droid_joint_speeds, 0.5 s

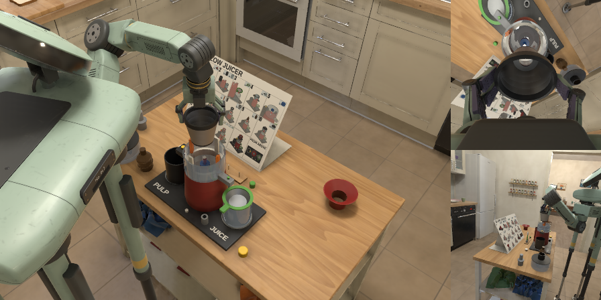R joints -20 121 54 122 53 106 -132, 426 -239 338, 17 6 -98, -30 95 0, 99. Torso joints 618. Base. Camera -441 -549 1100, 69 19 -70, 26 -97 -1

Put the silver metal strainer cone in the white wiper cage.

[0.06, 0.02, 0.03, 0.03, 0.00, -0.04, -0.07, 0.23, 0.001, 0.000, 0.000, 0.000]
